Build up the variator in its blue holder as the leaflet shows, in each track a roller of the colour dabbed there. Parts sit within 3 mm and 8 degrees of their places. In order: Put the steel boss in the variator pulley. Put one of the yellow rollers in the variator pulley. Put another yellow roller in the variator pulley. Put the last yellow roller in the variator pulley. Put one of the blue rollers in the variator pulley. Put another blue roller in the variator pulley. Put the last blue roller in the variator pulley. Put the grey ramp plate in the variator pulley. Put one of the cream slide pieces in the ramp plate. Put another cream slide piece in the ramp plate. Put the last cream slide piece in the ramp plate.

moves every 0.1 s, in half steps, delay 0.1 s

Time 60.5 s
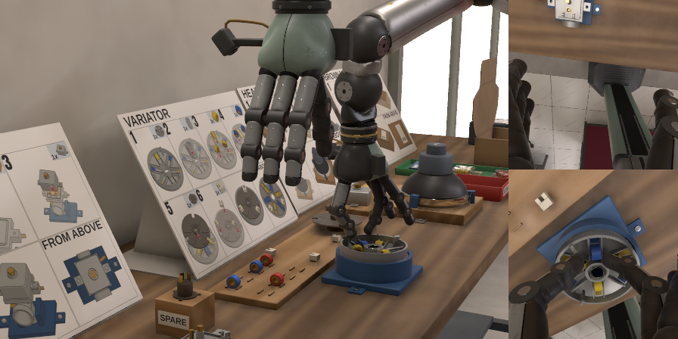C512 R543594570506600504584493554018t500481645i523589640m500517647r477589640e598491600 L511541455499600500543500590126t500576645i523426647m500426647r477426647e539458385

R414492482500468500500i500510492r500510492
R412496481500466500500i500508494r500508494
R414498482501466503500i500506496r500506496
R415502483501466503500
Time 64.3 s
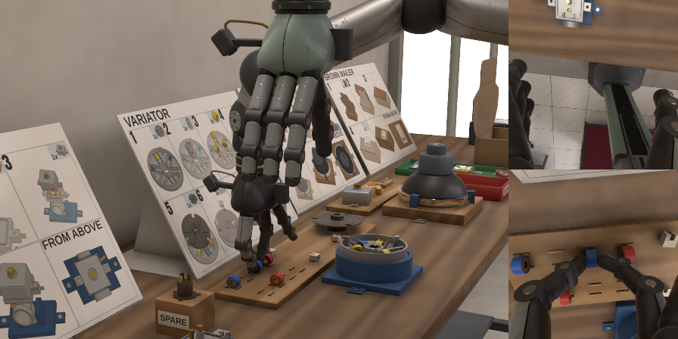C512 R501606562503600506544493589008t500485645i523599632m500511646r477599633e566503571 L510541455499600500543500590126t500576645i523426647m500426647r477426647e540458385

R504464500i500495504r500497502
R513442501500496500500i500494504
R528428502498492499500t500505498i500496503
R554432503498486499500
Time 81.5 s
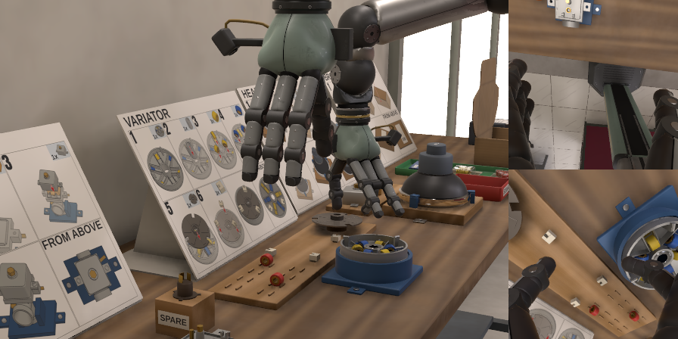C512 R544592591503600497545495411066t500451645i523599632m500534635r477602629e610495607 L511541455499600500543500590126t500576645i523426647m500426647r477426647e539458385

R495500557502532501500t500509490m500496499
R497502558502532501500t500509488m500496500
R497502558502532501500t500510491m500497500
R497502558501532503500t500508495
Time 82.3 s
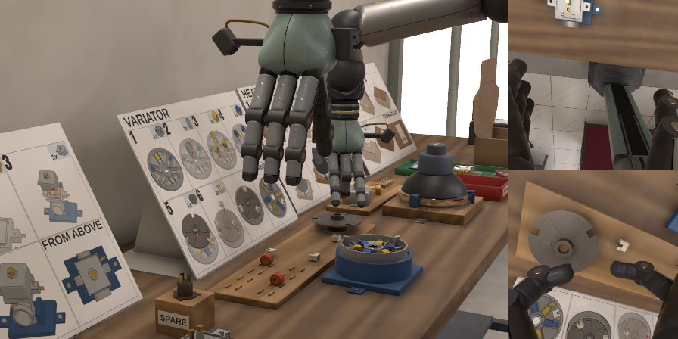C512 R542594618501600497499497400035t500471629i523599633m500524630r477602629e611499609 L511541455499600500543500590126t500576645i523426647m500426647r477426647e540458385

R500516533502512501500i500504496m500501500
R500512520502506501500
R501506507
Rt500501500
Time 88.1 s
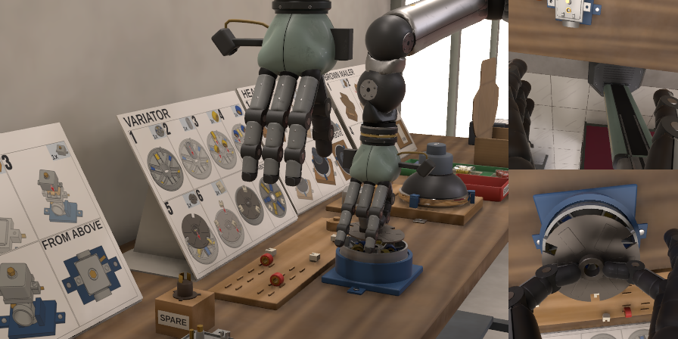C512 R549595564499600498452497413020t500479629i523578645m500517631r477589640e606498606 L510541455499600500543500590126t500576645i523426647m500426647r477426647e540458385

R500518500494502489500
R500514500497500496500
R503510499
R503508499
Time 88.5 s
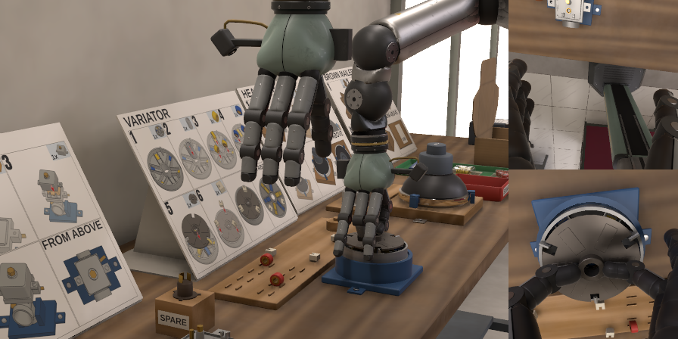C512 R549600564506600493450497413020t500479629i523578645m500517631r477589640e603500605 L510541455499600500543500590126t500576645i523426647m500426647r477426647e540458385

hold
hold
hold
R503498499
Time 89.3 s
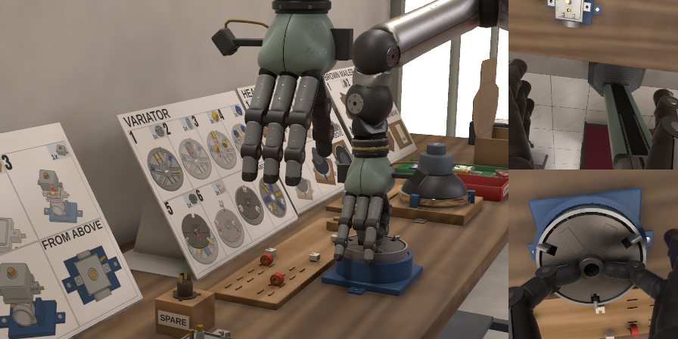C512 R549601564506600493451497413022t500478629i523578645m500517632r477589640e603501605 L511541455499600500543500590126t500576645i523426647m500426647r477426647e540458385

hold
Rt500499500m500500499
Rt500497499m500502499
Rt500494500i500508496m500507499r500504497
Ri500514492r500507495
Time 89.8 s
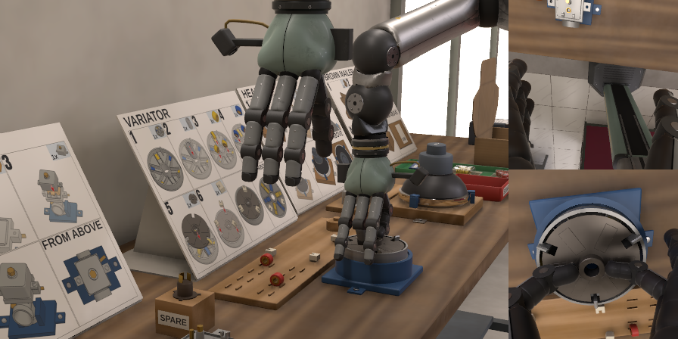C512 R549601564506600493451497413028t500475628i523579645m500521631r477590640e603501605 L510541455499600500543500590126t500576645i523426647m500426647r477426647e540458385

Rt500498501i500517489m500504500r500510492
R503496499t500501500i500513491m500501500r500507494
R503482499i500511492m500499500
R496468503r500506495
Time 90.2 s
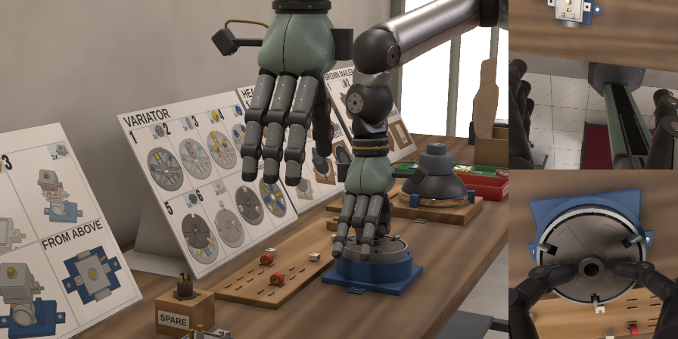C512 R549600564506600493451497413034t500473629i523596635m500525631r477596635e603501605 L510541455499600500543500590126t500576645i523426647m500426647r477426647e540458385

R474464512501500503500i500505496r500507494e492476489
R451470526502500505500r500507494
R430486536502498510500
R420504540502498510500i500501499
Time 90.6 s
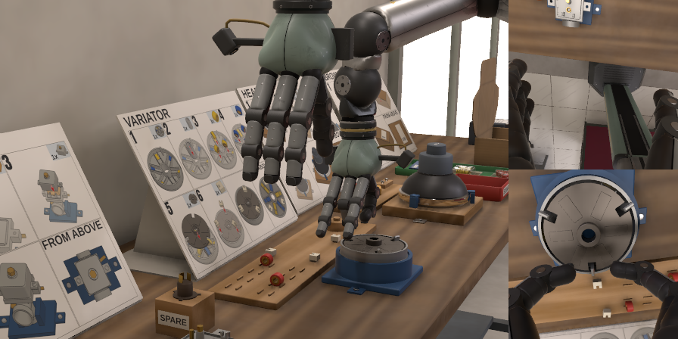C512 R541594568503600494451496413032t500474629i523602630m500524630r477601631e602497604 L511541455499600500543500590126t500576645i523426647m500426647r477426647e540458385

R433524535503498508500r500501499
R451536526501498507500
R472534513
R487526509
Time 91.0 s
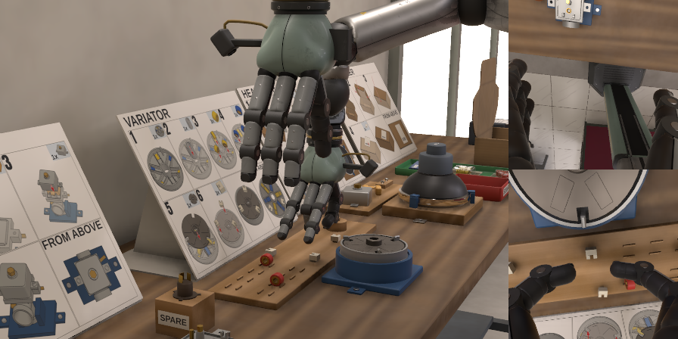C512 R527600576498600495452494412032t500474629i523602629m500524630r477602629e594501601 L510541455499600500543500590126t500576645i523426647m500426647r477426647e540458385

R496512503
hold
hold
R503506499t500502500m500498500e494498495
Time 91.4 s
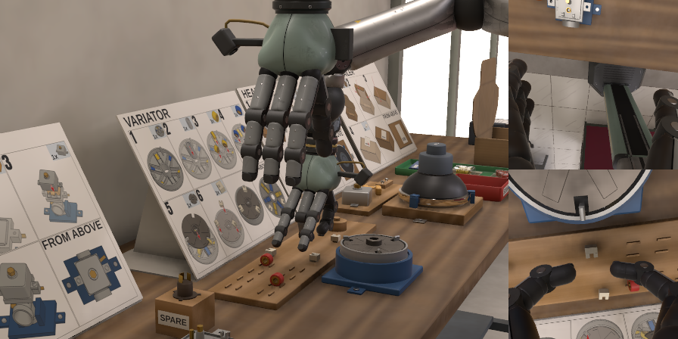C512 R526602576498600495452494412032t500474629i523602629m500524630r477603629e594502600 L511541455499600500543500590126t500576645i523426647m500426647r477426647e540458385

R503514499t500505500m500495500
R501518498
R503518499500498500500t500501500m500499500
R503522499t500502499i500499501m500495498r500499501
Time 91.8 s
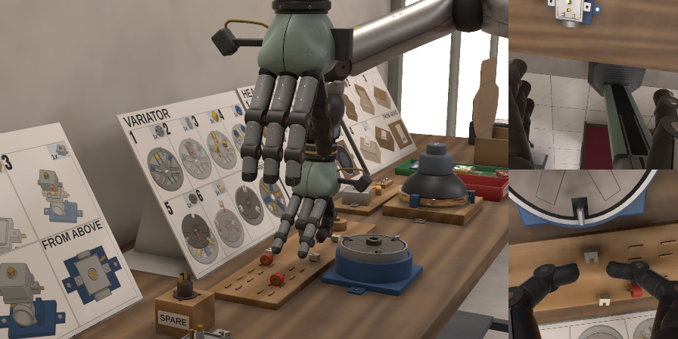C512 R526606576498600495453494412024t500478629i523602629m500520630r477603629e593503600 L510541455499600500543500590126t500576645i523426647m500426647r477426647e540458385

R503524499t500499500i500501500m500499500r500500499
R501524498r500500499
R501518498t500504499i500497502m500493498r500498502
R503510499t500501500i500499500m500501500r500501499
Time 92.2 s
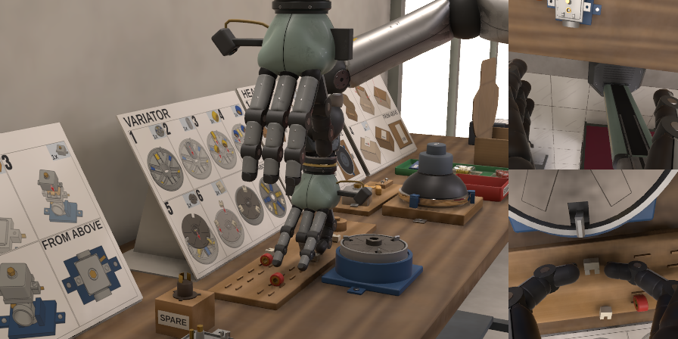C512 R526611576498600495453494412023t500477629i523602629m500518630r477602629e592506600 L510541455499600500543500590126t500576645i523426647m500426647r477426647e540458385

Rt500502500i500502498m500502501
Ri500502498
Rr500504497
Rt500502500i500504496m500498500r500504497
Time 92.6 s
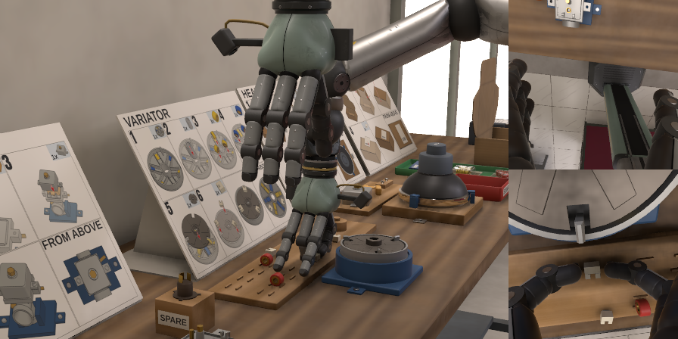C512 R526612576498600495453494412021t500479629i523598634m500519631r477600632e592507600 L511541455499600500543500590126t500576645i523426647m500426647r477426647e540458385

Rt500505500m500495500
Rt500505500i500505495
Rt500504500m500495500
Rt500503500m500495500
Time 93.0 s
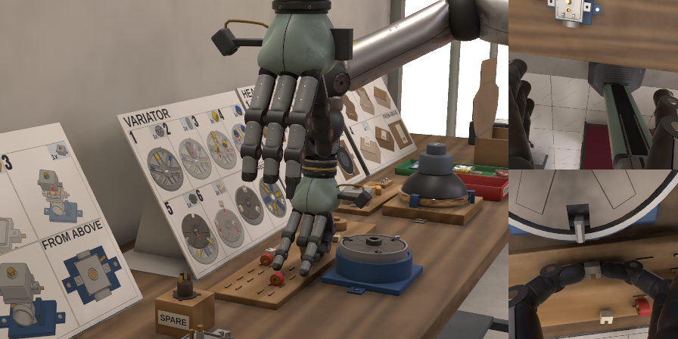C512 R526612576498600495453494412013t500484629i523598633m500514631r477601630e592507600 L510541455499600500543500590126t500576645i523426647m500426647r477426647e540458385

Rt500499500m500498499r500501499
Rt500501498i500502498m500496497r500499501
Ri500499501m500496497r500495504
Rt500504498i500497503m500495498r500494505
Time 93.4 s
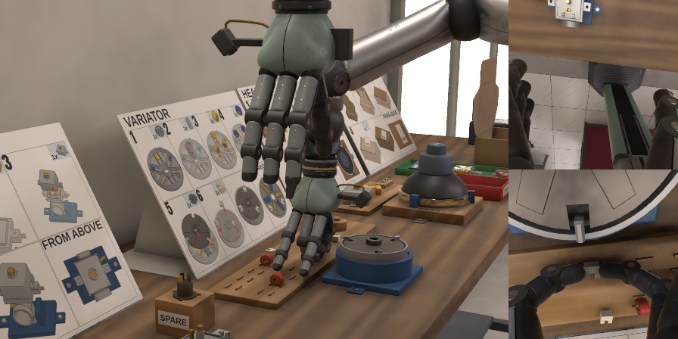C512 R526611576498600495453494412012t500483629i523597634m500513630r477600631e592506600 L510541455499600500543500590126t500576645i523426647m500426647r477426647e540458385

R503486499i500497503r500494505
R503468499i500497503r500494504
R505450498i500497502r500496503
R511440496r500497502
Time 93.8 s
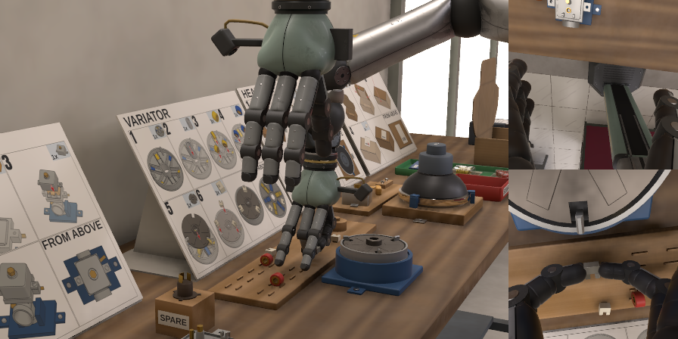C512 R526607576498600495453494412011t500484628i523593637m500513630r477592638e592505600 L510541455499600500543500590126t500576645i523426647m500426647r477426647e540458385

R527438488i500497502r500496502
R545448479500502500500i500496502r500498501e532468513
R555472477500504500500r500497502
R553494476i500497502r500496502
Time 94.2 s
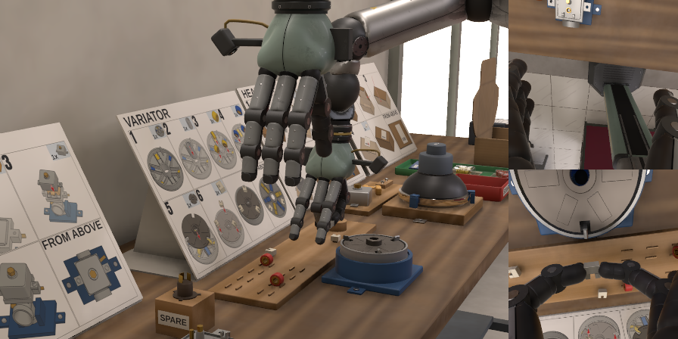C512 R533595573497600495452494412011t500484628i523589640m500513630r477589640e598498602 L510541455499600500543500590126t500576645i523426647m500426647r477426647e540458385

R539506483i500495503r500496502
R525506489
R511502494i500498501r500497501
Ri500499500
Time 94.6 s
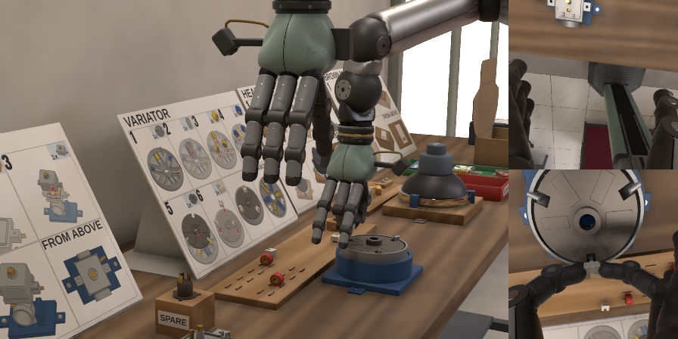C512 R540596569497600495452494413011t500484628i523584643m500513630r477584642e603499605 L510541455499600500543500590126t500576645i523426647m500426647r477426647e539458385

hold
Ri500498501
R503500499
R503506499496502500500
R503514499493502501500
R502514501
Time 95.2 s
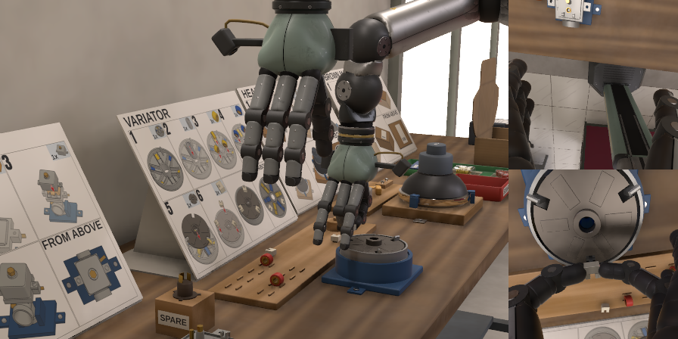C512 R540597569497600493451492413011t500484628i523582643m500513630r477582643e604500606 L510541455499600500543500590126t500576645i523426647m500426647r477426647e539458385

R502512501
R500508500
R501506498
hold
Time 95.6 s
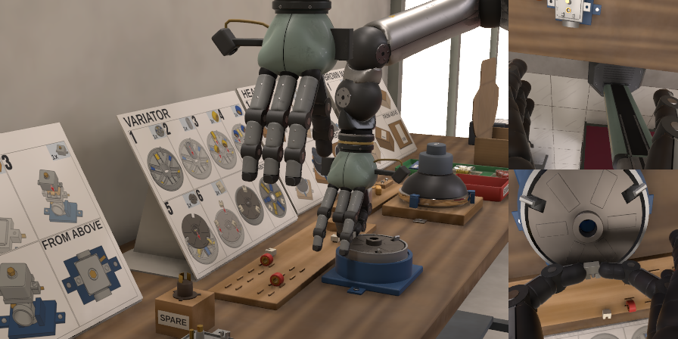C512 R540600569497600492451491413011t500484628i523582643m500513630r477582643e604501606 L510541455499600500543500590126t500576645i523426647m500426647r477426647e539458385

R503500499
hold
hold
Rt500501500m500497499
Rt500501500m500499500
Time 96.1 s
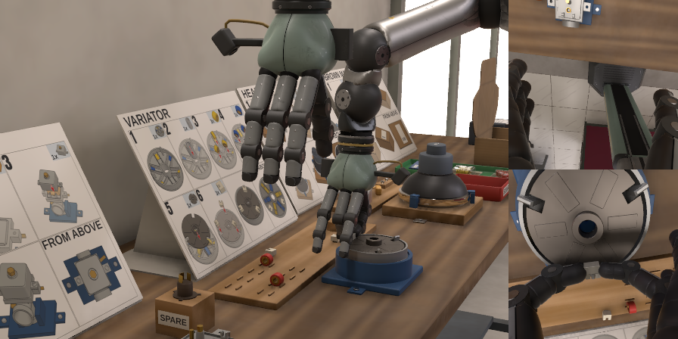C512 R540601569497600492451491413011t500484629i523582643m500513631r477582643e604501606 L510541455499600500543500590126t500576645i523426647m500426647r477426647e539458385

Rt500499500m500501500
hold
Rt500498499m500501499
Rm500501500
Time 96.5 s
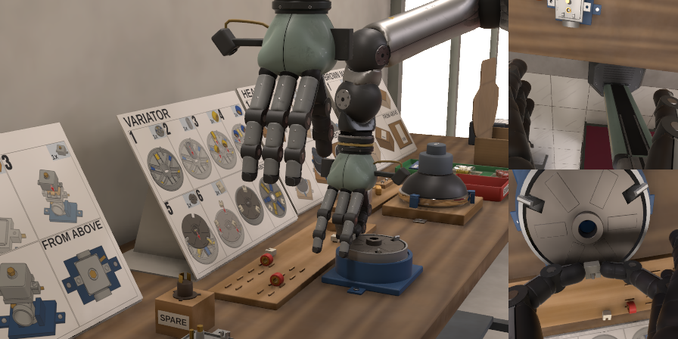C512 R540601569497600492451491413014t500483629i523582643m500514631r477582643e604501606 L510541455499600500543500590126t500576645i523426647m500426647r477426647e539458385

Rt500495500m500504500
Rt500497500i500501499r500501499
Ri500511494r500510494
Ri500514492m500502500r500515491
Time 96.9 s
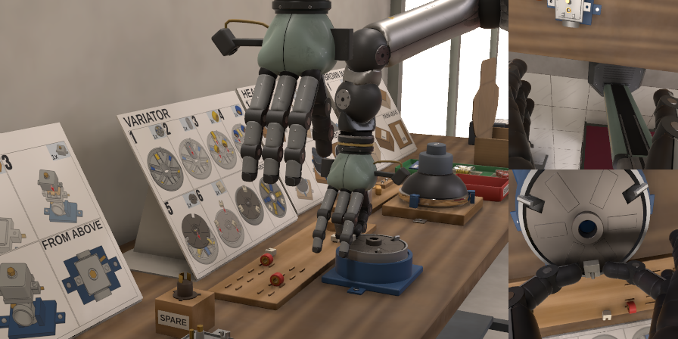C512 R540601569497600492451491413020t500480628i523583643m500517631r477583642e604501606 L510541455499600500543500590126t500576645i523426647m500426647r477426647e539458385

R503490499t500500501i500513491
R503474499r500509494
R487466505500502500500i500504496r500507495
R459466516502504501500r500505496
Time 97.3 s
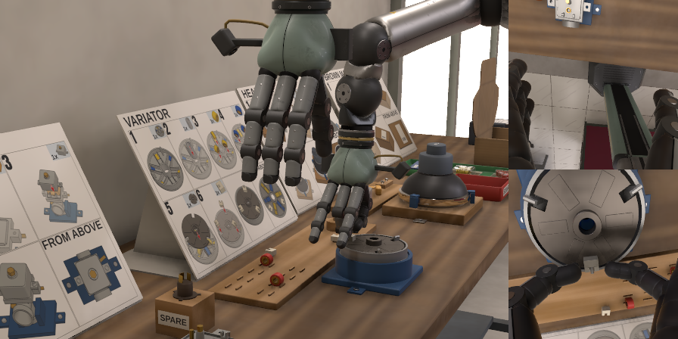C512 R540597569497600492451491413022t500479629i523594636m500519631r477599633e605500606 L510541455499600500543500590126t500576645i523426647m500426647r477426647e539458385

R433476526503508499500e451482468
R417488532503510499500r500501499
R411500536503510499500
R411514536504510500500
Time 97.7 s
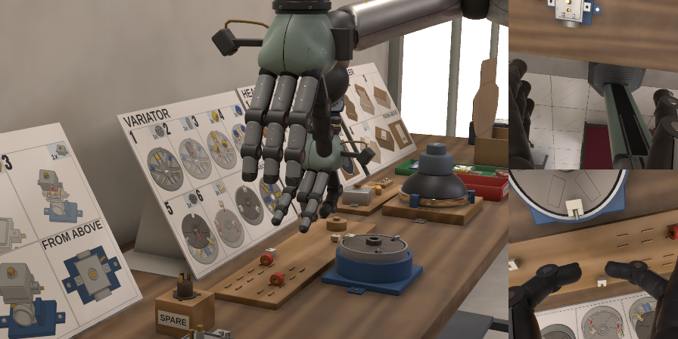C512 R522593577497600493445493417022t500479629i523594636m500519631r477602630e593498599 L510541455499600500543500590126t500576645i523426647m500426647r477426647e540458385

R424530531504508502500
R445542523502506501500r500502498
R466544515
R483534508
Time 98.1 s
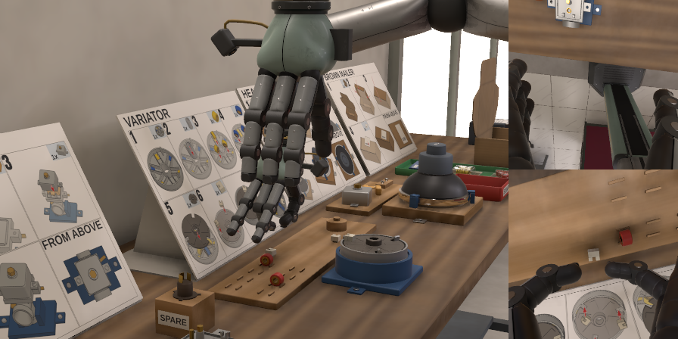C512 R509602582498600495441494419022t500479629i523594636m500519631r477601631e581504591 L510541455499600500543500590126t500576645i523426647m500426647r477426647e540458385

R496520505
hold
R503500499
hold
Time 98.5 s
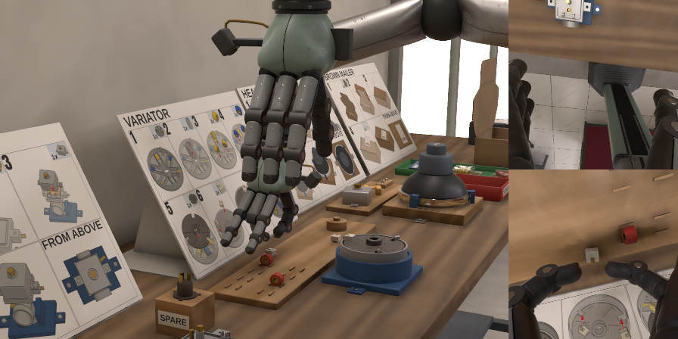C512 R508604583497600495441494419022t500479629i523594636m500519631r477601631e580506590 L511541455499600500543500590126t500576645i523426647m500426647r477426647e540458385

hold
R501516498
R501532498502498501500
R503534499
R503524499e494508495
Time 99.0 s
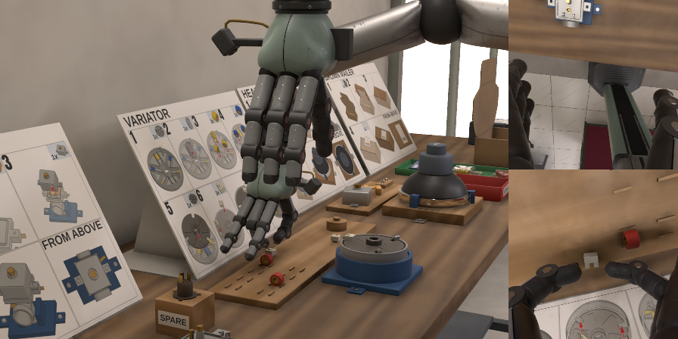C512 R508608582497600496442495419022t500479629i523594636m500519631r477601631e579508590 L510541455499600500543500590126t500576645i523426647m500426647r477426647e540458385

R503514499
hold
hold
hold
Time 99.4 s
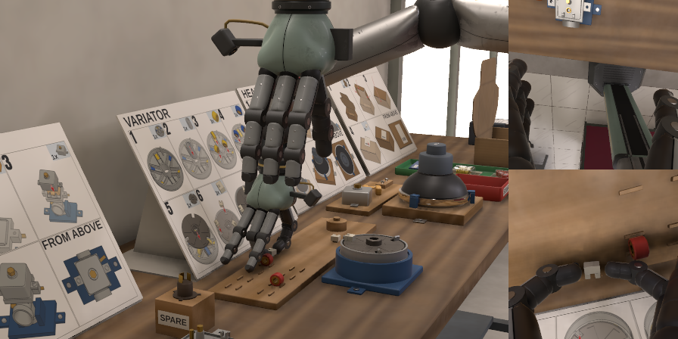C512 R508612582497600496442495419022t500479629i523594636m500519631r477601631e579509589 L510541455499600500543500590126t500576645i523426647m500426647r477426647e540458385

Rt500504500i500508493m500496500r500502498
Rt500505500m500495500
Rm500495500
Rt500504500m500495500r500502498
Rt500503500m500495500
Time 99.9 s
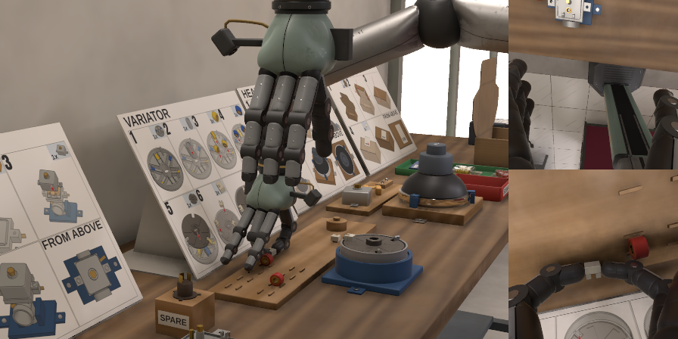C512 R508612582497600496442495419013t500483629i523598633m500514631r477601631e579509589 L510541455499600500543500590126t500576645i523426647m500426647r477426647e540458385

Rt500500499m500497498r500502498
R503498499t500501497i500500499m500495496r500499501
Ri500497502r500496503
R503488499t500504498i500496503m500495498r500494504
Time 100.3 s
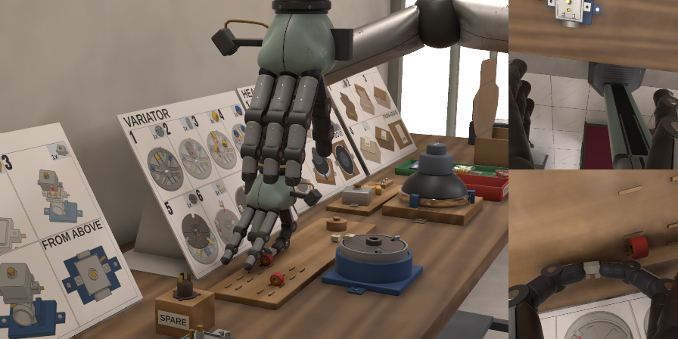C512 R508612582497600496442495419012t500483629i523598633m500513630r477600632e579509589 L510541455499600500543500590126t500576645i523426647m500426647r477426647e540458385

R503472499i500497502r500495504
R508450497500494500500r500493505
R515428492500482500500i500501499r500493504
R525428485502466501500r500496502
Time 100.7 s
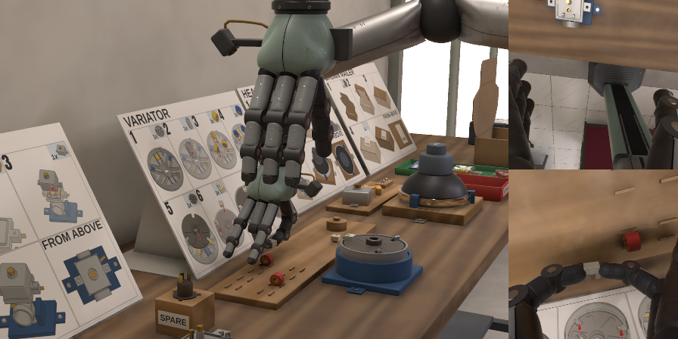C512 R508606582497600496444495418011t500484628i523589640m500513630r477593637e580506590 L510541455499600500543500590126t500576645i523426647m500426647r477426647e540458385

R534442478503450499500i500503498r500496502
R540462477503440499500r500494503
R542476476503438499500
R542488476503440499500e514472502
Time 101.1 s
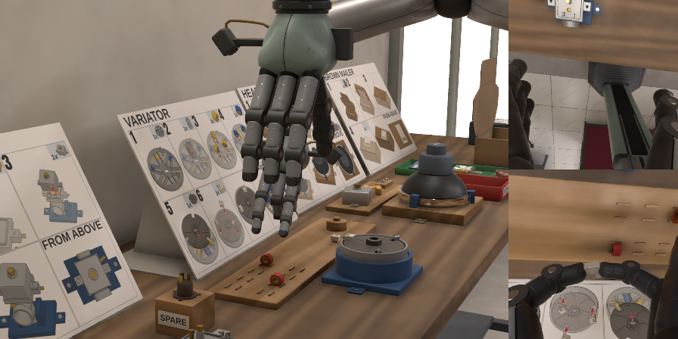C512 R514593578498600497475496403011t500484628i523588640m500513631r477586641e585496592 L511541455499600500543500590126t500576645i523426647m500426647r477426647e540458385

R540494475501440498500e511476501
R539498472501438498500e511480501
R541500473501438498500e511482501
R540498475501440498500
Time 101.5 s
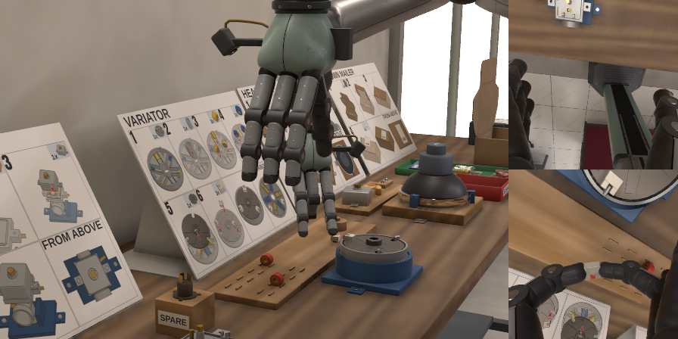C512 R523592572500600497522497402011t500484628i523589640m500513631r477583643e589490593 L510541455499600500543500590126t500576645i523426647m500426647r477426647e540458385

R540498475500438500500
R540500475500438500500
R543500474501438498500e510498507
R540498475501440498500e507504508
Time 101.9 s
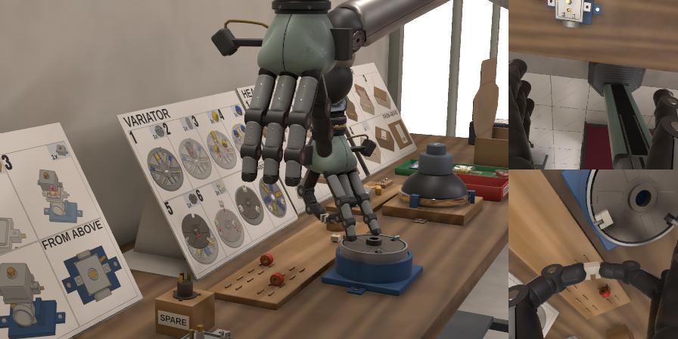C512 R532592566502600498568498427011t500484628i523589640m500513631r477582643e593487595 L510541455499600500543500590126t500576645i523426647m500426647r477426647e540458385

R540500475499440497500e508498506
R541500473499438497500e506490501
R544502472499438497500e504488497
R544506472499442497500e502490496
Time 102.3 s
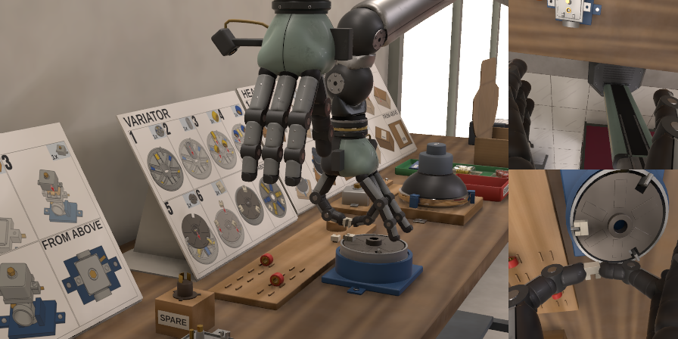C512 R540592561504600499591496459011t500484628i523589640m500513631r477582643e594486595 L510541455499600500543500590126t500576645i523426647m500426647r477426647e539458385

R541512473499448497500e499496497
R535516477498460499500e498502499
R525516485498478499500
R517512492498490499500
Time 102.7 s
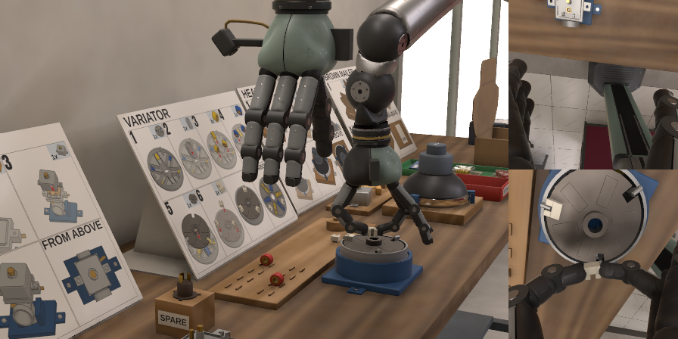C512 R549595555505600500600495499011t500484628i523589640m500513631r477582643e595485595 L510541455499600500543500590126t500576645i523426647m500426647r477426647e540458385

R509506495
R504500497500500500500
R503498499
hold
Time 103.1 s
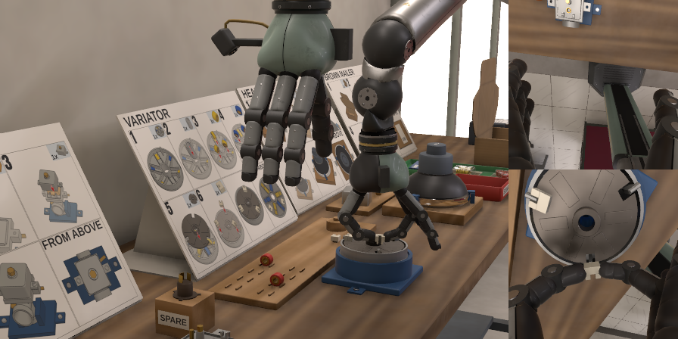C512 R550597554506600500600494502011t500484628i523589640m500513631r477582643e595485595 L510541455499600500543500590126t500576645i523426647m500426647r477426647e540458385

R502504501501500498500
R499514502501500494500
R499518502501502494500
R500516500
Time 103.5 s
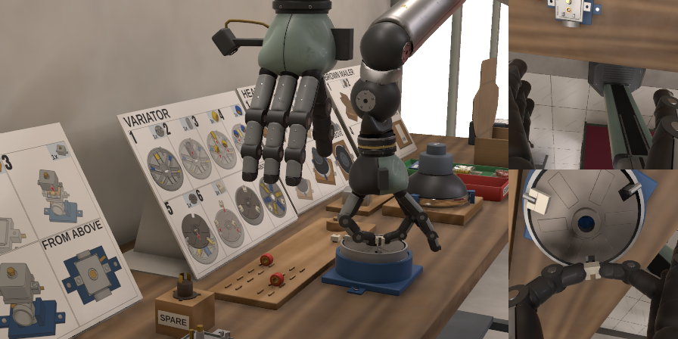C512 R550599554509600500600491501011t500484628i523589640m500513631r477582643e592487594 L511541455499600500543500590126t500576645i523426647m500426647r477426647e540458385

R503510499e494518504
hold
hold
hold
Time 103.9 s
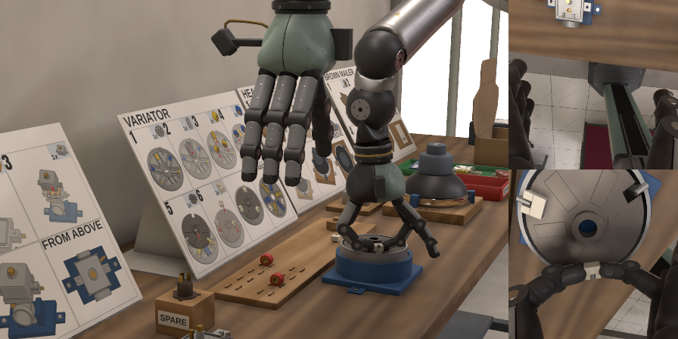C512 R550600554509600500600491501011t500484628i523589640m500513631r477582643e592489595 L510541455499600500543500590126t500576645i523426647m500426647r477426647e540458385

hold
Rt500501500i500501499m500497499
Rt500500499i500501500m500499500
Rt500499500m500501500
Ri500501499
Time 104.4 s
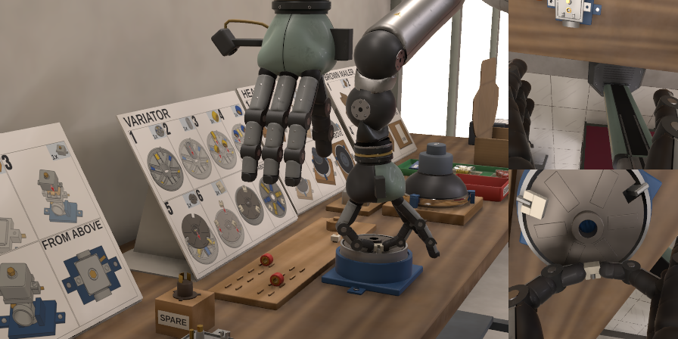C512 R550600554509600500600491501012t500483629i523589640m500513631r477582643e592489595 L510541455499600500543500590126t500576645i523426647m500426647r477426647e539458385

Rt500499500m500501500
Rt500498500i500498501m500501500
Rt500495500i500498502m500504500
Rt500496500
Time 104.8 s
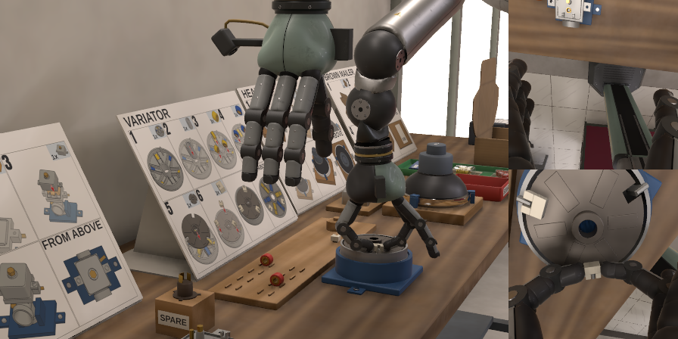C512 R550600554509600500600491501014t500482629i523589640m500515631r477582643e592489595 L510541455499600500543500590126t500576645i523426647m500426647r477426647e539458385

Rt500498500i500506496r500508495
Ri500510493r500514492
R503490499r500515491
R503472499i500508494r500510493
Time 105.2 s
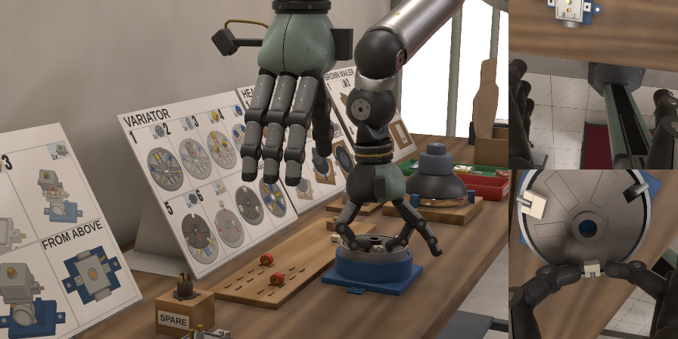C512 R550600554509600500600491501021t500479628i523593638m500518631r477590639e591489595 L510541455499600500543500590126t500576645i523426647m500426647r477426647e539458385

R498462519500504500500i500506495r500506495
R489466552502514501500i500505496
R482480582501522503500r500504496
R479490598499526502500
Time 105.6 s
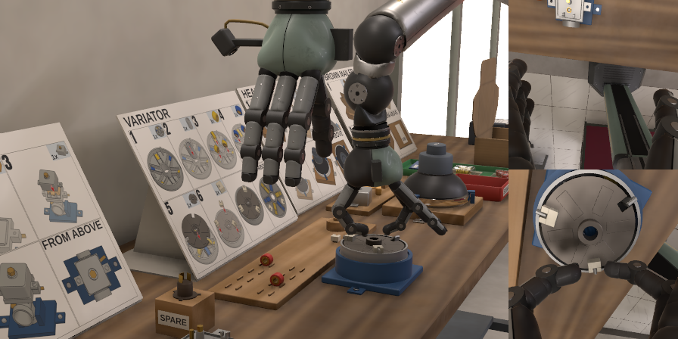C512 R549594559509600501600491496021t500479629i523600631m500518631r477600632e596486596 L510541455499600500543500590126t500576645i523426647m500426647r477426647e539458385

R478496604501528503500i500502498
R478498604501530503500r500504496e523522522
R477502602501528503500r500504496e513530519
R477510602501528503500i500503497
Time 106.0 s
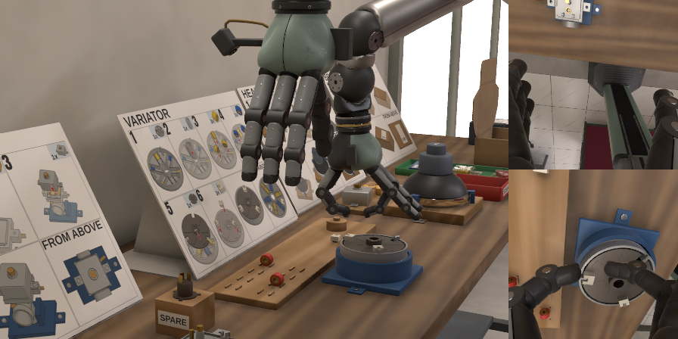C512 R543593584507600498596493473021t500479629i523601631m500518631r477599632e604491603 L510541455499600500543500590126t500576645i523426647m500426647r477426647e539458385

R481526588502522501500i500503497
R486544568502516501500
R490546546501510503500e487542505
R496536522e491538505
